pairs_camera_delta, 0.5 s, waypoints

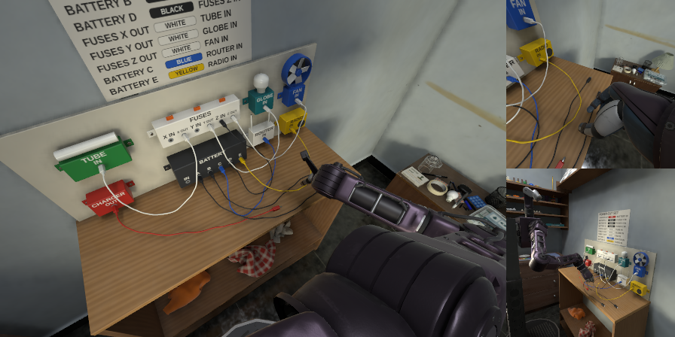R 167 38 701, -43 28 86, 82 -29 50, 12, tips 12 22 105, 13 57 106, 5 37 63, -8 34 55, -18 33 50. Base. Head -37 50. Camera 1499, -1 -64 -77

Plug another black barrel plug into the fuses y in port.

position x=-4 y=+0 z=-2 rotation rx=+0.0 ry=+0.2 rz=-0.1 grip=-1 thumb thumb_x=+0 thumb_y=+0 thumb_z=+0 index index_x=+0 index_y=+0 index_z=+0 middle middle_x=+0 middle_y=+0 middle_z=+0 little little_x=+0 little_y=+0 little_z=+0 | base forward=-2 left=-8 turn_left=-0.7
